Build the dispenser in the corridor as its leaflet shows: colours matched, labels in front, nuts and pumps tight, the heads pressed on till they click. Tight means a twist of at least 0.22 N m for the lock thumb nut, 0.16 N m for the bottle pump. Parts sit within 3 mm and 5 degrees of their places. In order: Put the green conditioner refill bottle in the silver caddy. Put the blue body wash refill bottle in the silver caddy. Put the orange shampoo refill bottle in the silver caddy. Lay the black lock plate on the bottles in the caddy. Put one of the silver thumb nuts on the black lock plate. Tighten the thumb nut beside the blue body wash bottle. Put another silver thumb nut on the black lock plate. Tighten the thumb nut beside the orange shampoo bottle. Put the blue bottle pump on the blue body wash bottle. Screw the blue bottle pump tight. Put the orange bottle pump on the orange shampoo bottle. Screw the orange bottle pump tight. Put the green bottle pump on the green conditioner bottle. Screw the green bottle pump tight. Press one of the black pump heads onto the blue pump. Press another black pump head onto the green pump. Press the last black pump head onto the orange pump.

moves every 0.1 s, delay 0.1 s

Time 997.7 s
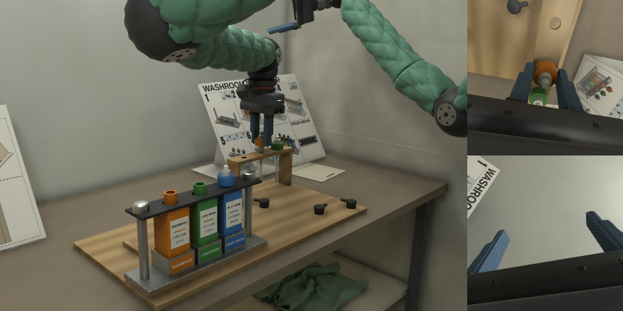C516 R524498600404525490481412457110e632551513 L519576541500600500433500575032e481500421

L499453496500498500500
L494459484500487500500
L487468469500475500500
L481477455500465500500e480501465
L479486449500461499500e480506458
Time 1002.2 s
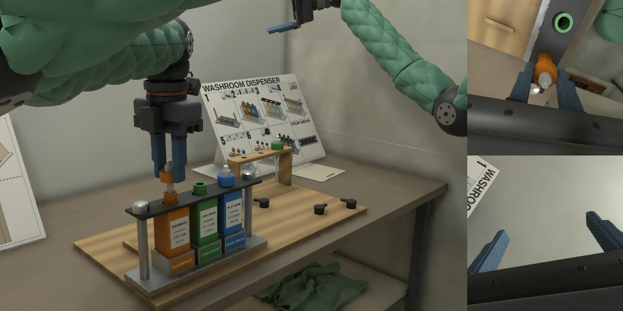C516 R524498600404525490481412457110e632551513 L476568438500600500579500439032e467502312

L501511500
L502508500500504500500
L501503500500522500500
L501500500500542500500
L501499500500552500500
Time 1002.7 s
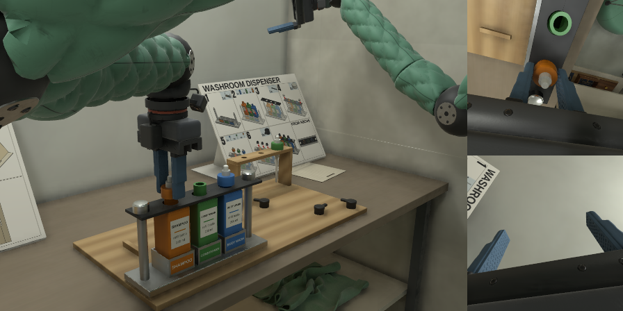C516 R524497600404525490481412457110e632550513 L476573438500600500566500425032e467503312

L501499499500555499500e492490508
L501499499500555499500
L502499499500555500500
L502500500500555500500
L502499500499553500500e494492510
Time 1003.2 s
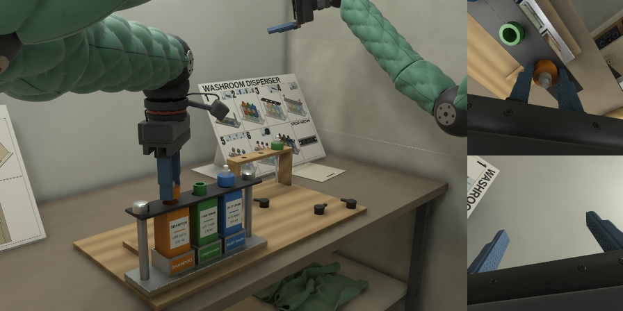C516 R524498600404525490481412457110e632551513 L476574438500600500475501403032e464497313

L502498500500489500500
hold
hold
hold
hold
